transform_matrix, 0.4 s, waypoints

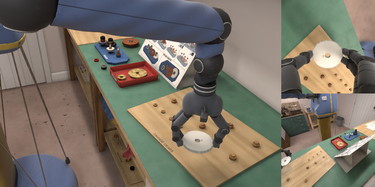R 668 -687 972, 1 0 -100, -89 45 -1, 85, tips 0 -57 176, 15 50 178, -15 51 178. Base. Camera 317 -1288 1571, 23 81 -54, 96 -27 1
matrix: -0.449 -0.894 0.008 0.668 -0.894 0.449 0.004 -0.687 -0.007 -0.006 -1.000 0.972; gripper: 0.085; thumb: 0.000 -0.057 0.176; index: 0.015 0.050 0.178; middle: -0.015 0.051 0.178
base: 0.000 0.000 0.000

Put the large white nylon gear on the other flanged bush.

matrix: -0.412 -0.911 0.000 0.653 -0.911 0.412 0.008 -0.535 -0.008 0.003 -1.000 0.971; gripper: 0.070; thumb: 0.000 -0.042 0.175; index: 0.015 0.039 0.177; middle: -0.015 0.038 0.177
